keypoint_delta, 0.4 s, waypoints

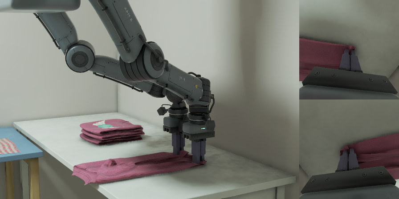R 158 421 1485, 0 100 1, -87 1 -48, 7. L 99 421 1590, 1 100 0, 88 -1 48, 7. Base. Camera 437, 0 15 99, 100 0 0

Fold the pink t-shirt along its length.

R487501492495501495503501500 L488502493492500498500500502 B500500500
